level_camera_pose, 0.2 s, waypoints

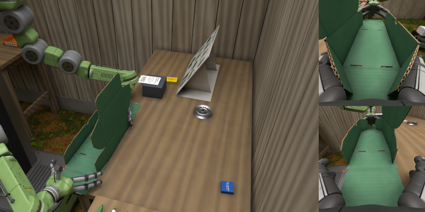R -309 824 656, 28 34 90, 96 0 -29, 126, tips 18 -97 130, 18 98 132, -18 97 132, -18 -97 132. L -216 834 962, -26 38 -89, -96 0 28, 126, tips 19 83 140, 18 -84 139, -18 -83 140, -18 83 140. Base. Camera 1640, 0 61 79, 100 0 0
R423706414528534590596500471126t500500500i500500500m500500500r500500500 L446708490474538411404500528126t500500500i500500500m500500500r500500500 B500500500

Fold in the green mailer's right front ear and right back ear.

R424707420t500505505i500495502m500495502r500505502 L446709490474537411404500528126t500499501i500503501m500519507r500481507
